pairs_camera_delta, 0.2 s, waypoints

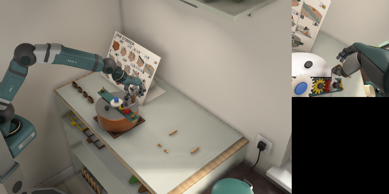R -57 -11 1679, 3 77 64, 98 -16 14, 32, tips 15 23 124, 24 70 126, 6 70 125. Base. Camera 1270, -4 -77 -64

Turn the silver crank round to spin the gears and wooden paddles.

position x=+23 y=+16 z=-22 rotation rx=+0.2 ry=+2.3 rz=+1.6 grip=-1 thumb thumb_x=+0 thumb_y=+1 thumb_z=+0 index index_x=+0 index_y=+0 index_z=+0 middle middle_x=+0 middle_y=+1 middle_z=+0
